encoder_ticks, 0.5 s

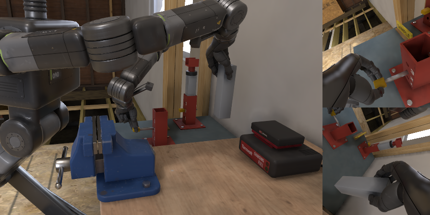R joints 101 13 -79 54 118 -72 -91, 610 29 341, 44 21 -87, -51 86 -4, 36, tips 15 31 124, 21 82 125, 4 81 125, -12 79 122, -27 78 109. L joints 99 14 -124 124 -88 95 50, 289 155 88, 25 9 -96, 43 -90 3, 17, tips 14 -30 124, 24 -61 125, 6 -62 125, -10 -43 56, -22 -42 51. Torso joints 257. Base. Camera 534 -783 501, -14 94 -32, 99 15 2
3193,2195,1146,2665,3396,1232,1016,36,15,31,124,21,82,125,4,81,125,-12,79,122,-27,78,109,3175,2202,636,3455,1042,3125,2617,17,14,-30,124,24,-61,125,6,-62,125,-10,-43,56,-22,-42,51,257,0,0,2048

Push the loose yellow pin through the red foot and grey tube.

3194,2196,1147,2668,3397,1232,1018,21,13,59,112,21,66,123,4,71,123,-12,73,121,-27,78,109,3181,2218,631,3440,1034,3125,2586,2,18,-50,117,22,-51,121,6,-53,121,-10,-43,56,-22,-42,51,257,0,0,2048
